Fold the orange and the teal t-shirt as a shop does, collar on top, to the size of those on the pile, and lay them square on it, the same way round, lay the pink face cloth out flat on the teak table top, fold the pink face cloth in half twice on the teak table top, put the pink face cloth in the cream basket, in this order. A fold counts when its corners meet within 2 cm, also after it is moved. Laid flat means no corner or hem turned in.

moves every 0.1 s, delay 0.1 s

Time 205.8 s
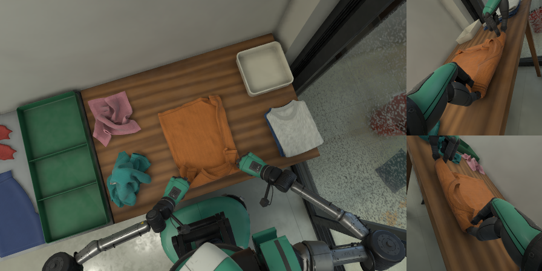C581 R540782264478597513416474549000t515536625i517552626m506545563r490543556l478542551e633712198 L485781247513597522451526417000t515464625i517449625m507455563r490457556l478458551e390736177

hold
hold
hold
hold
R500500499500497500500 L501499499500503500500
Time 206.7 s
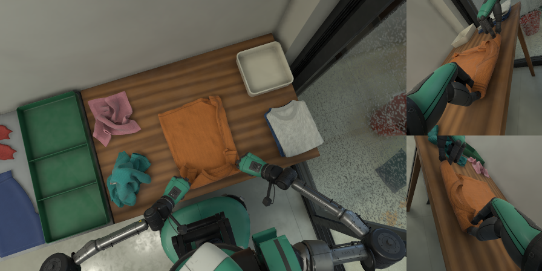C581 R540782263478597510412475540000t516536625i517552626m506545563r490543556l478542551e633711199 L486782246515597520442525422000t515464625i517449625m507455563r490457556l478458551e389734177

R501499495500486499500 L504498495499517501500
R500499494499484499500 L504499495498518501500e497480511
R500499494499483498500 L504499496498519501500e498478514
R500498494499482498500 L504499496499520501500
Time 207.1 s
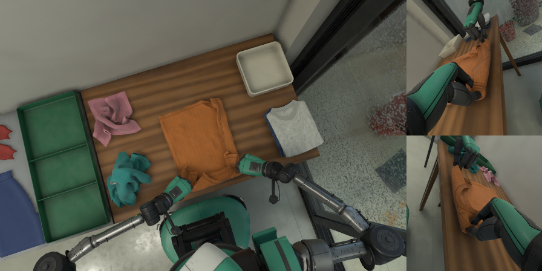C581 R540781261478597505405477522000t516536625i517552626m506545563r490543556l478542551e632712202 L488781243517598514425522437000t515464625i517449625m507455563r490457556l478458551e388728180

R500499494500483498500 L504499496499520502500
R499499494500483498500 L504499496499520502500
R500500495500483497500 L504500496499520502500
R500500495500484497500 L505500497499519502500
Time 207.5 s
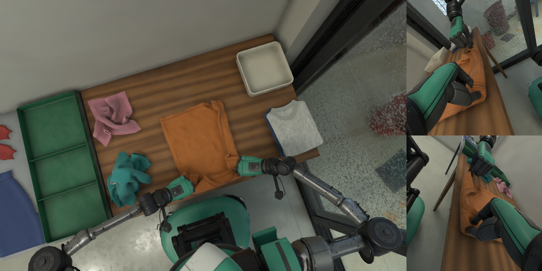C581 R540781258480598500402480498000t516536625i517552626m506545563r490543556l478542551e631712207 L489781242517598508410519460000t515464625i517449625m507455563r490457556l478458551e388721186

R499501495500485497500 L504500497499518502500
R499500495500487498500 L504500497499517502500
R499500496500488498500 L503500497499515502500
R499500497500490498500 L503501498500513502500
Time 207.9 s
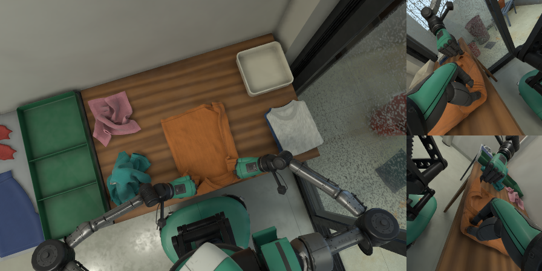C581 R540782256484599497404484479000t516536625i517552626m506545563r490543556l478542551e630711214 L491781240515599503403516483000t515464625i517449625m507455563r490457556l478458551e391720192

R499500497500492498500 L502500499500510501500
R500500498500495499500 L501500499500506501500
L500500499
L500500500500500500500
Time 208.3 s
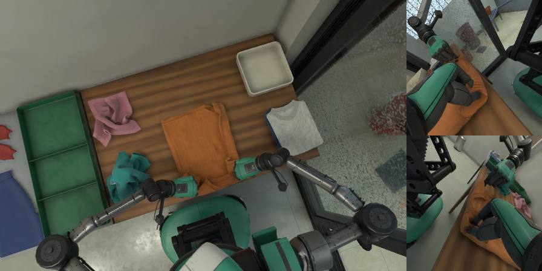C581 R540782255487599496406486469000t516536625i517552626m506545563r490543556l478542551e629710218 L491781240514599501401514495000t515464625i517449625m507455563r490457556l478458551e393721195

R500500500
hold
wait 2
R501500500t501520493i503482493
R503500500t500510496i501494497m500499504r500499502l500499501
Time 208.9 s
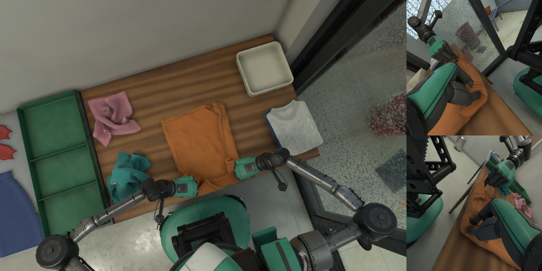C581 R540782255487599496406486469000t516536625i517552626m506545563r490543556l478542551e628710218 L492782240514599501401514495000t515464625i517449625m507455563r490457556l478458551e393721195

R504500501t499495499i499510500m500498508r500498506l501498505
R504500501t499489499i497520501m500499507r500498509
R503500501t499488499i498521499m500500506l500499504
R503499501i499512499m500500502r500500504
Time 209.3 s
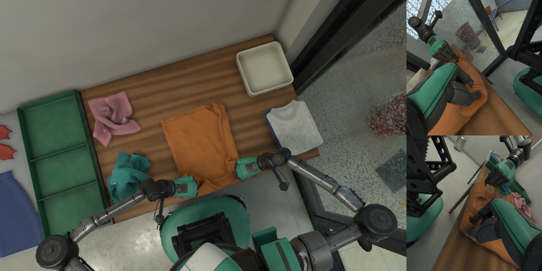C581 R541782256487599496406486469004t515532625i516559626m506543570r490540562l479540555e629710217 L492782240514599501401514495000t515464625i517449625m507455563r490457556l478458551e393721195

R503499501t500497500i500502499m500500502l500500502
R503499501i500498500m500500502
R503500501l501500502
R503500501
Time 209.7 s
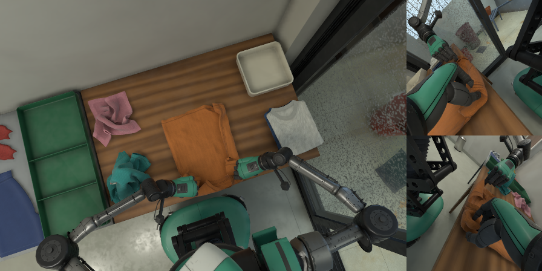C581 R542782256487599496406486469018t515524624i515571625m506543573r490540566l478540558e629710217 L491782240514599501401514495000t515464625i517449625m507455563r490457556l478458551e393721195

R503500501
Rl500499501
hold
hold
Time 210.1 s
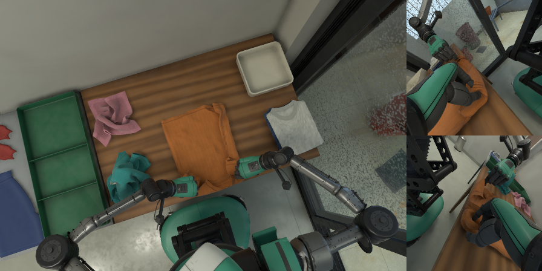C581 R543782256487599496406486469017t515524624i515570625m506543573r490540566l479539559e629710216 L491782240514599501401514495000t515464625i517449625m507455563r490457556l478458551e393721195

R503482505501501498500
R505464512501501496500
R501455523501502495500
R495460530501503495500
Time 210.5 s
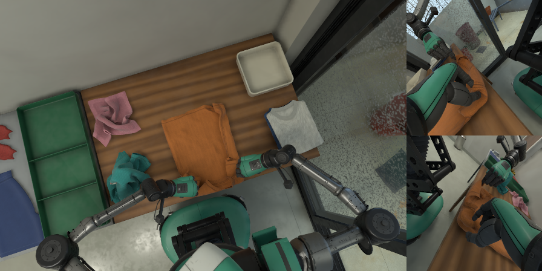C581 R544775259489599497405489470017t515524624i515570625m506543573r490540566l478539560e630710215 L492782240514599501401514495000t515464625i517449625m507455563r490457556l478458551e393721195

R494475523
R497490510
hold
hold
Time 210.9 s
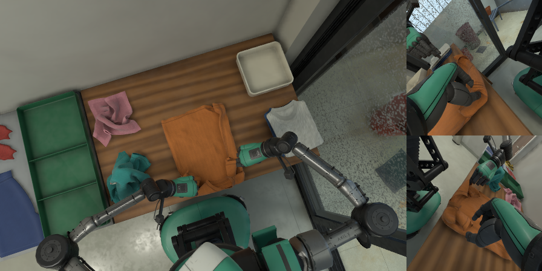C581 R543764267493600498404493473017t515524624i515570625m506543573r490540566l478539560e628708220 L491782240514599501401514495000t515464625i517449625m507455563r490457556l478458551e393721195

hold
hold
R500500500
R500500502t500497500i500502500
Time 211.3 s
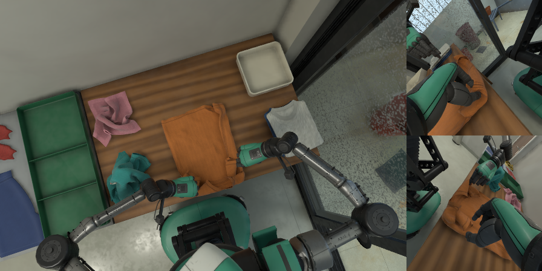C581 R543764267493600498404493472017t515524624i515570625m506543573r490540566l478539560e628708220 L492782240514599501401514495000t515464625i517449625m507455563r490457556l478458551e393721195

R495500512501501500500t500491500i500508500
R490500525502501500500t500490500i500510500
R485500537504501500500t500492500m500500501
R483500543504501500500e480489536
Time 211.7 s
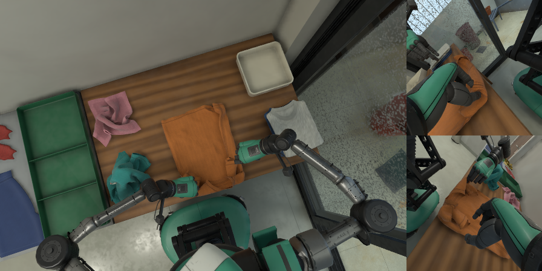C581 R541764271493600499404493473028t515517625i515577626m506543574r490540566l478539560e626707224 L492782240514599501401514495000t515464625i517449625m507455563r490457556l478458551e393721195

R480501547505501500500
R480501550506501500500
R479503550506501500500
R479503549506501500500
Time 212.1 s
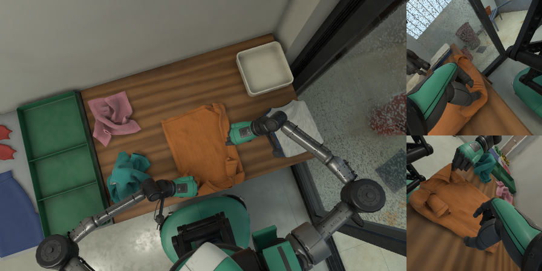C581 R534765290494600505404495474033t515513625i515580625m506543574r490540566l478539560e617703239 L491782240514599501401514495000t515464625i517449625m507455563r490457556l478458551e393721195

R480504547507501499500
R481505544507501499500e470499525
R483507539506502500500e472500521 Le500497501
R485509534505502501500e474503518
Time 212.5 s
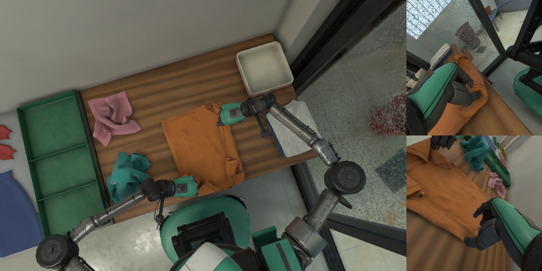C581 R526766310495599513403498475033t515513625i515580625m506543574r490540566l478539560e604703251 L492782240514599501401514495000t515464625i517449625m507455563r490457556l478458551e393721195

R487515528e477508514
R490521522503501501500e479512513
R492522517e483512509
R494518513502501501500e487509506
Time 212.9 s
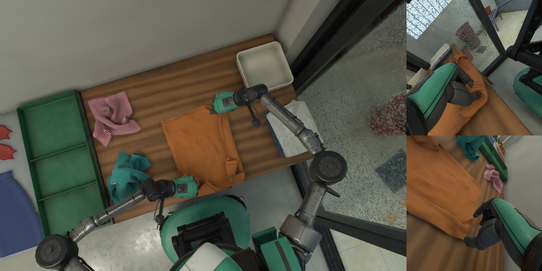C581 R521772322494598518403498477033t515513625i515580625m506543574r490540566l478539560e594705258 L492782240514599501401514495000t515464625i517449625m507455563r490457556l478458551e393720195

R497511507
R499504503
R500500500501500500500
hold
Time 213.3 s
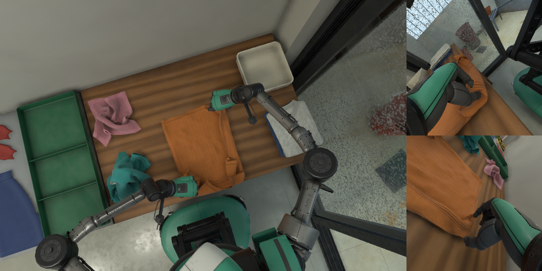C581 R519777326494598519403498477033t515513625i515580625m506543574r490540566l478539560e590708259 L491782240514599501401514495000t515464625i517449625m507455563r490457556l478458551e393720195

hold
R499507501
R498515503
R497520503
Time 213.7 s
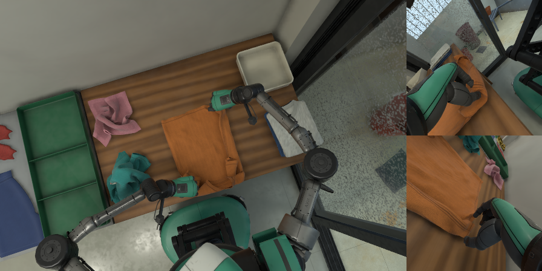C581 R519778326494598520403498477033t515513625i515580625m506543574r490540566l478539560e590708259 L492782240514599501401514495000t515464625i517449625m507455563r490457556l478458551e393720195

R497518503
R498512502
hold
hold
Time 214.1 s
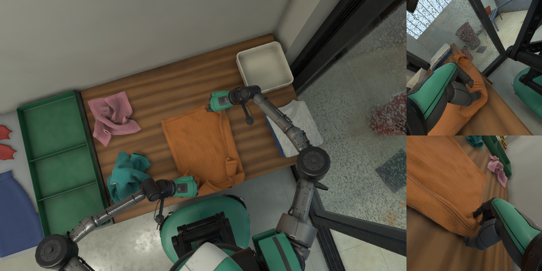C581 R518785327494598520403498477033t515513625i515580625m506543574r490540566l478539560e587712260 L491782240514599501401514495000t515464625i517449625m507455563r490457556l478458551e393720195

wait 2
Rt500506500i500495500
hold
Rt500506500i500495500
Rt500504500i500495500
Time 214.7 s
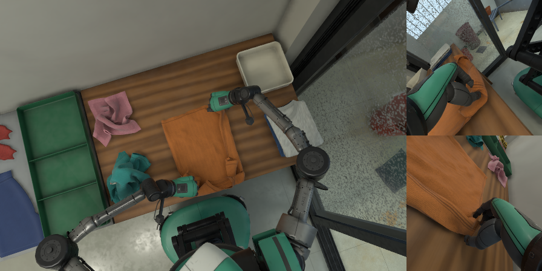C581 R518785327494598520403498477028t515517625i515577626m506543574r490540566l478539560e587712260 L491782240514599501401514495000t515464625i517449625m507455563r490457556l478458551e393720195

Rt500504500i500495500
Rt500504500i500495500
Rt500504500i500494500
Rt500505500i500494500
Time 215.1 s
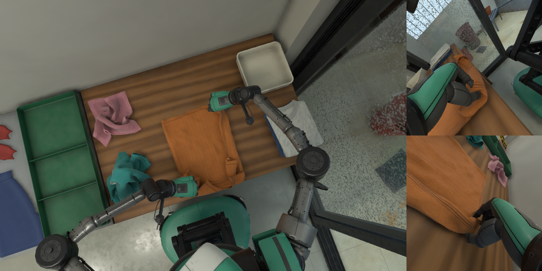C581 R518785327494598520403498477020t515522625i515571626m506543574r490540566l478539560e587712260 L491782240514599501401514495000t515464625i517449625m507455563r490457556l478458551e393720195

Rt500505500i500494500
Rt500505500i500494500
Rt500505500i500494500
Rt500505500i501494500
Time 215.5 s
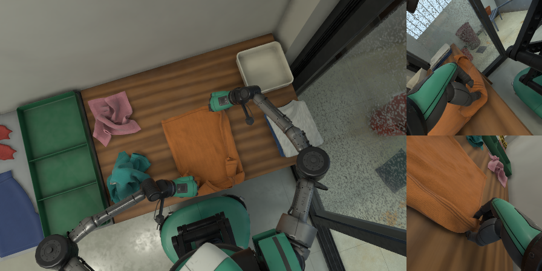C581 R518785327494598520403498477011t515527625i515564626m506543574r490540566l478539560e587712260 L491782240514599501401514495000t515464625i517449625m507455563r490457556l478458551e393720195

Rt500505500i501494500
Rt500505500i501493500
Rt499505500i500493500
Rt500506500i501493499
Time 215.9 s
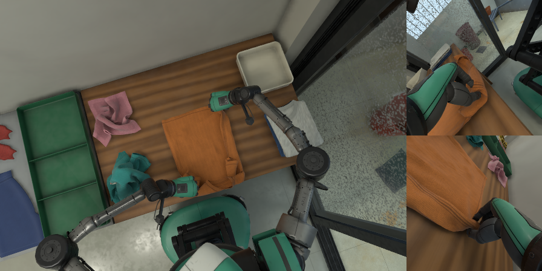C581 R518785327494598520403498477002t515533625i516557626m506543574r490540566l478539560e587712260 L491782240514599501401514495000t515464625i517449625m507455563r490457556l478458551e393720195

Rt500506499i501492498
Rt500507499i501493498
Ri500497499
Rt500508498i501492498m500500499
Rt501514495i503485495m500500497r500500497l501501498
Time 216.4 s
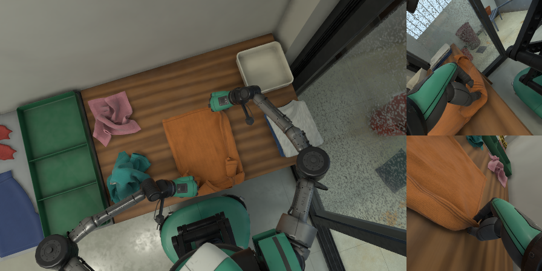C581 R518785327494598520403498477000t515537625i516555626m506543574r490540566l478539560e587712260 L491782240514599501401514495000t515464625i517449625m507455563r490457556l478458551e393720195

Rt501517494i503480493
Rt501517494m500500497r500500497l501501497
Rm500500497r500500497
Ri493487494m500500497l501500498
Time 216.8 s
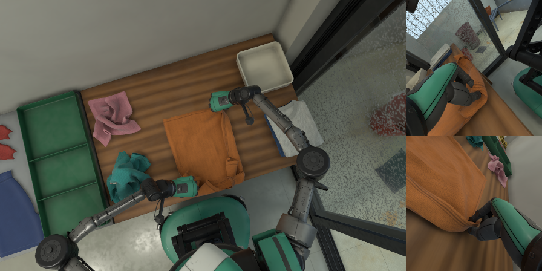C581 R518785327494598520403498477000t513539625i527548625m506543571r490540563l479540557e587712260 L491782240514599501401514495000t515464625i517449625m507455563r490457556l478458551e393720195

Rt505516495i493489495m500500497r500500497l500500498
Ri495487494m500500497l500500498
Ri501484493m500500497r500501497l500500498
Rm500500497r500501497l500501498
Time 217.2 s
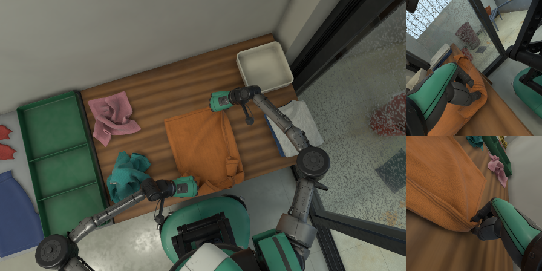C581 R518785327494598520403498477000t507542623i521551626m506543567r490540560l479540554e587712260 L491782240514599501401514495000t515464625i517449625m507455563r490457556l478458551e393720195

Ri500483493m500500497l500501498
Rm500501498r500501498l500501498
Rm500501498
Rm500501499r500501499l500501499
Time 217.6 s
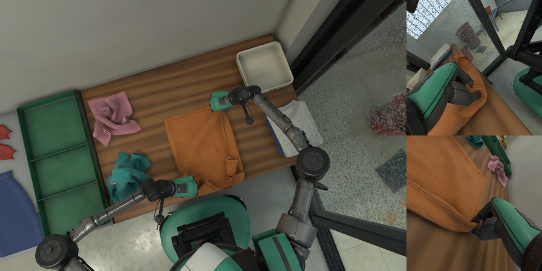C581 R518785327494598520403498477000t505541623i518551626m506544563r490542556l478541551e587712260 L491782240514599501401514495000t515464625i517449625m507455563r490457556l478458551e393720195

Rm500501499r500502499
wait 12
L499500499t502481493i503518492
L497500499t501491496i501507497m500501504r500502502l501501502
L496500499t501504499i499491500m500500507r500502507l501501503
L496499500t500510500i498484500m500501510l500501505
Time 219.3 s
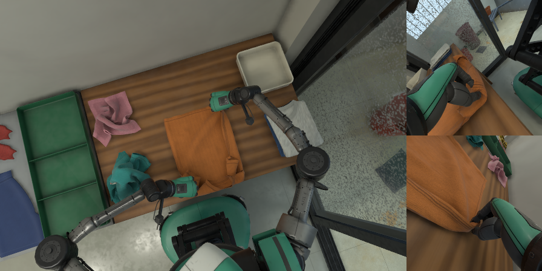C581 R518785327494598520403498477000t505541623i518551626m506545562r490543556l478542551e587712260 L491782240514599501401514495000t515464625i517449625m507456565r490459557l478459552e393720195

L497499500t500511500i498482500l500501504
L497500500t500507500i499489500m500501504r500500502
L497500500i499497500r500500502l500500502
L496500500r500500502
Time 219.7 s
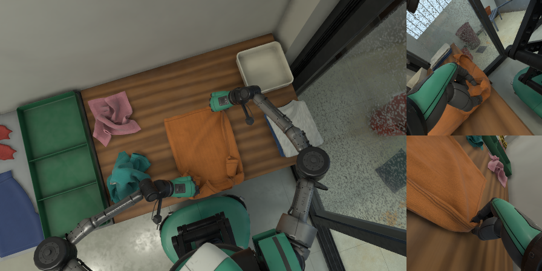C581 R518785327494598520403498477000t505541623i518551626m506545562r490543556l478542551e587712260 L489782240514599501401514495014t515474624i515432625m507456574r490459563l478460557e392720194

Lr500500502l500500502
L498500499l501500501
Lm499500501
Lr500500501l501501501
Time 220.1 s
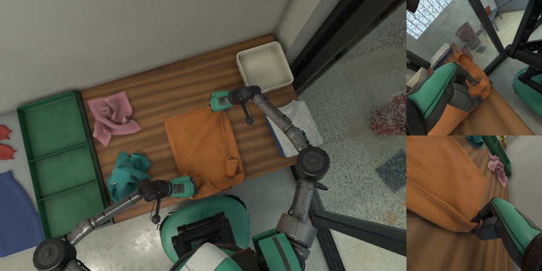C581 R518785327494598520403498477000t505541623i518551626m506545562r490543556l478542551e587712260 L488782240514599501401514495014t515474624i515433625m507457574r490459565l478460559e391720193

hold
hold
L495482501500498502500
L489464505500496505500
L484455516500494506500
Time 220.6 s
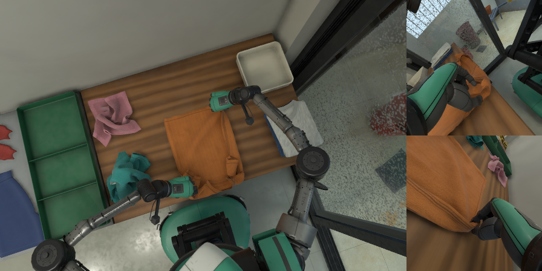C581 R518785327494598520403498477000t505541623i518551626m506545562r490543556l478542551e587712260 L487777240512599501401512493014t515474624i515433625m506457574r490459566l479461560e391719192

L483460523499494505500e499478503
L488475519e500485503
L495489509
hold
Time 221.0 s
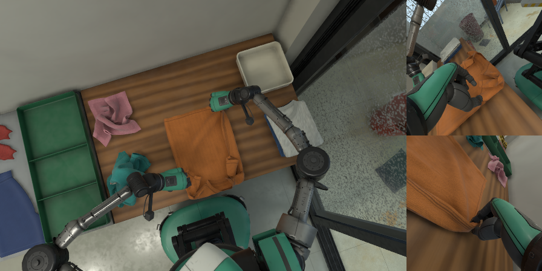C581 R518785327494598520403498477000t505541623i518551626m506545562r490543556l478542551e587712260 L481764247507600501401507487014t515474624i515433625m506457574r490459566l479461560e390711192

hold
hold
L496501513501499501500
L492501527502498501500
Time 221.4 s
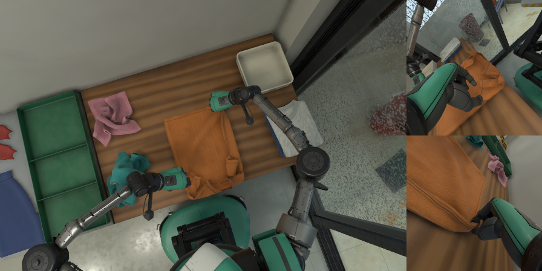C581 R518785327494598520403498477000t505541623i518551626m506545562r490543556l478542551e587712260 L481764247507600501401507487014t515474624i515433625m506457574r490459566l479461560e390710192

L489501539503497502500
L488501544504496503500
L486501549505496503500e512498519
L486502552505496503500e514497521
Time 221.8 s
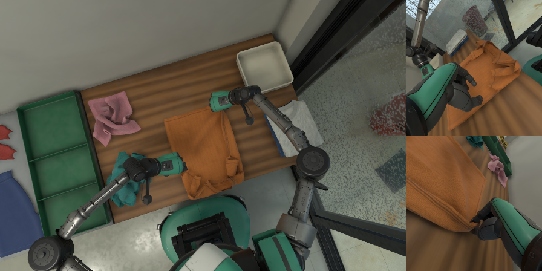C581 R518785327494598520403498477000t505541623i518551626m506545562r490543556l478542551e587712260 L477764263504600505402505482014t515474624i515433625m506457574r490459566l479461560e393711197

L486503554506495504500
L487503554506495504500
L487504551506495504500
L489506548506495504500e520501520
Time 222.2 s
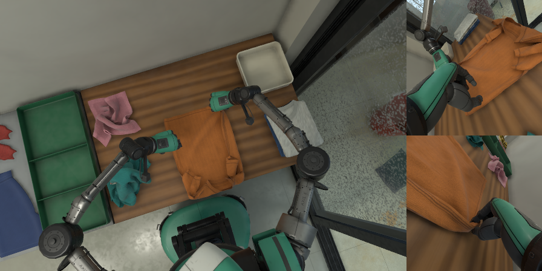C581 R518785327494598520403498477000t505541623i518551626m506545562r490543556l478542551e587712260 L471765285499599512403502477014t515474624i515433625m506457574r490459566l479461560e400711206

L490511543505496503500e520503519
L492515539504497502500
L494523533503497501500
L496525528503498501500
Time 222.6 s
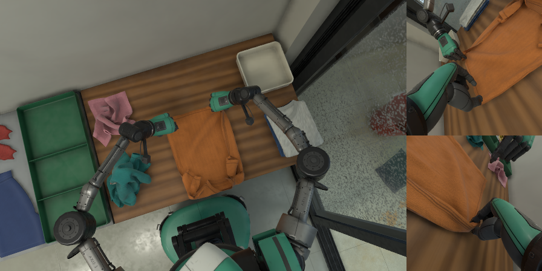C581 R518785327494598520403498477000t505541623i518551626m506545562r490543556l478542551e587712261 L467770302495598517404500472014t515474624i515433625m506457574r490459566l479461560e408713214

L497526522503498500500
L498522516
L499513509
L499505503501500501500
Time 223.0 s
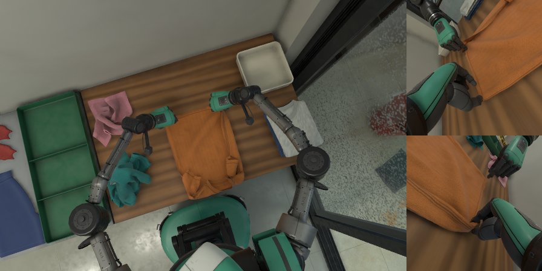C581 R518785327494598520403498477000t505541623i518551626m506545562r490543556l478542551e587712260 L466780310494598519405500470014t515474624i515433625m506457574r490459566l479461560e416720219

hold
hold
hold
L502507503
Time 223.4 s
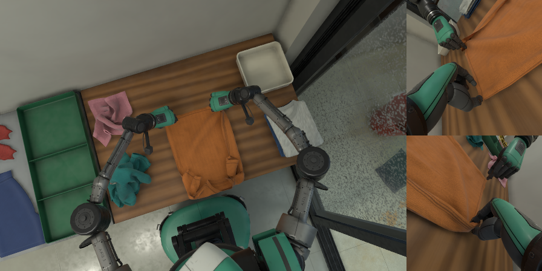C581 R518785327494598520403498477000t505541623i518551626m506545562r490543556l478542551e587712261 L466780311494598520405500470014t515474624i515433625m506457574r490459566l479461560e417720219

L504514505
L504518504
L502515502
L500510501
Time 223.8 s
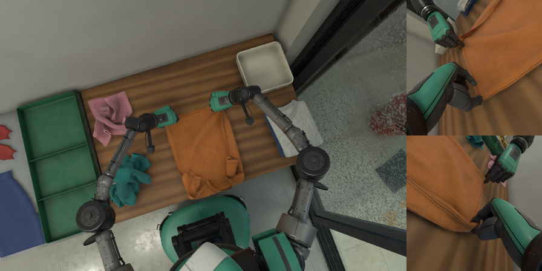C581 R518785327494598520403498477000t505541623i518551626m506545562r490543556l478542551e587712261 L467786312494598520405500470014t515474624i515433625m506457574r490459566l479461560e419723220

hold
hold
hold
L501503500t500498500i500501500
L502503500t500496500i500503500
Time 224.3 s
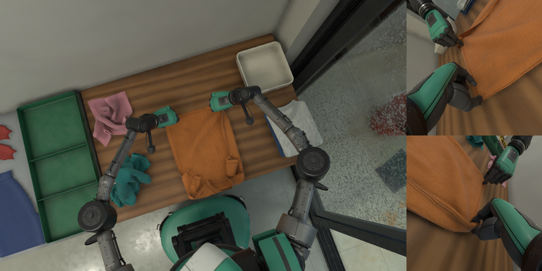C581 R518785327494598520403498477000t505541623i518551626m506545562r490543556l478542551e587712260 L467787312494598520405500470014t515474624i515433625m506457574r490459566l479461560e420724221

L503503501
L503503501t500496500i500503500
L503503501t500496500i500503501
L503503500t500495500i500502501
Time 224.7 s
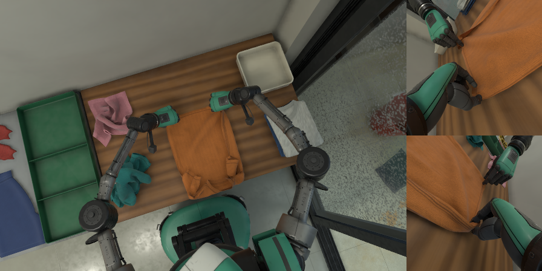C581 R518785327494598520403498477000t505541623i518551626m506545562r490543556l478542551e587712261 L468787313494598520405500469009t514472624i515438625m506457574r490459566l479461560e421724221

L504503500i500503501e503497502
L504503500t500496500i500504500
L504503500t500496500i500504500
L503503500t500496500i500504500
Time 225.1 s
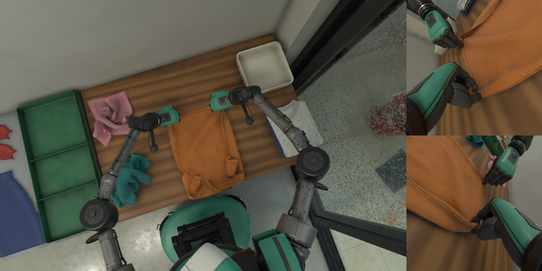C581 R518785327494598520403498478000t505541623i518551626m506545562r490543556l478542551e587712260 L469787313494598520405500469001t515466624i516444625m506457575r490459566l479461560e422723222

L502503500t500495500i500503501
Lt500495500i500503501
Lt500494500i500504500
Lt501492499i501505498
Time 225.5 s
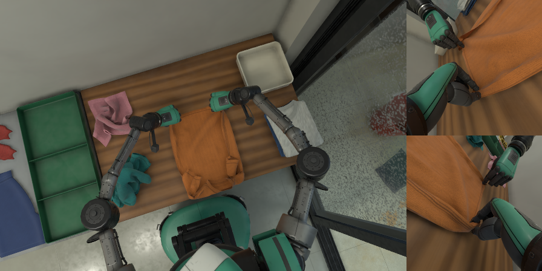C581 R518785327494598520403498477000t505541623i518551626m506545562r490543556l478542551e587712260 L470787314494598520405500469000t514464625i516448626m506457575r490459566l479461560e423723222

Lt501493498i501504499
Lt502487496i502510497m500500498r500500498l500500498
Lt502480494i503516494m501500497r500500497
Lt502479493i503517493l501500497
Lm500500497r500500497l501499497
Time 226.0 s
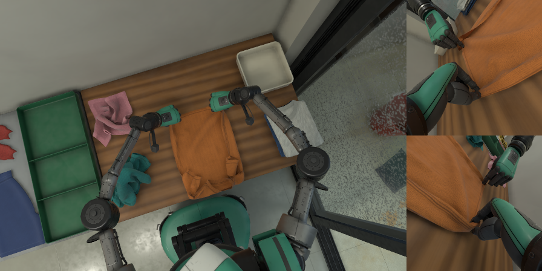C581 R518785327494598520403498477000t505541623i518551626m506545562r490543556l478542551e587712260 L470787314493598520405500469000t515463626i517449626m506457573r490460565l478461558e423723222

Lm500500497r500500497
Lm500500497r500500497l501499498
Lm500500497r500500497l500500498
R499500504501500501500 L498501503501500500500m500500497l500500498
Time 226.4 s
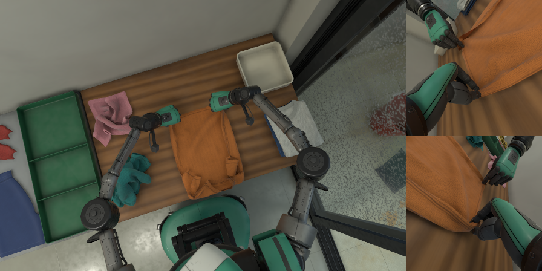C581 R518785327494598520403498477000t505541623i518551626m506545562r490543556l478542551e587712260 L470787313493598520405500470000t514463626i517449626m506457569r490460561l479460555e423723222

R497499510504500501500 L494498508504500501500m500500497r500499497l500500498
R495498515506500502500 L491495513506500502500m500500497l500499498
R494498517507500502500 L489492515507500502500t502482494i503515494m500500497r500499498
R495498513506500502500 L492492512506500502500t501487496i502511496m500499498r500499498l500499499
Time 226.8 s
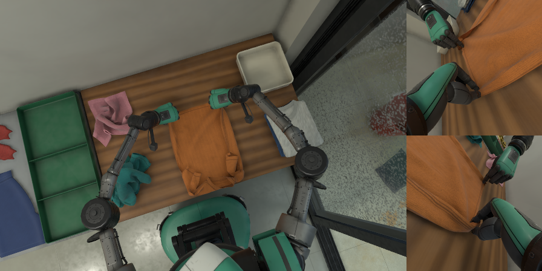C581 R517784332492596525403498477000t505541623i518551626m506545562r490543556l478542551e586713261 L468785317492596525405500470000t514463626i517448626m506456565r490459558l478459552e423723222

L496495506t501489497i501510497
Lm500499501r500499500
Rt511516495 Ll500500501
Lr500500501
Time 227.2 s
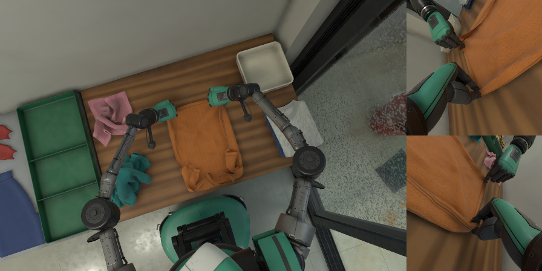C581 R516784334491595529403497477000t505541623i518551626m506545562r490543556l478542551e585714261 L466784320490595529405500470000t514463626i517449625m506455564r490458557l478459551e423722222

Lt501488496
hold
hold
B503500500
B510500500
